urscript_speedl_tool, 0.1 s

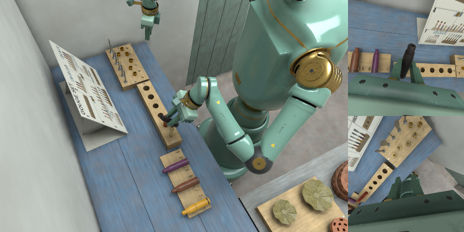R -65 797 912, -6 100 0, 14 1 99, 26. L 35 855 509, -55 83 -12, -29 -5 96, 22. Base. Camera 1814, 5 85 52, 100 -6 0

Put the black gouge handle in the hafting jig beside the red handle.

speedl(in_tool([0.000, 0.000, 0.000, 0.00, 0.00, 0.00]), a=5) # right
rq_move(194) # right
speedl(in_tool([0.014, 0.121, -0.018, -0.06, 0.64, 0.14]), a=5) # left
rq_move(255) # left
set_base([0.000, 0.000, 0.00])
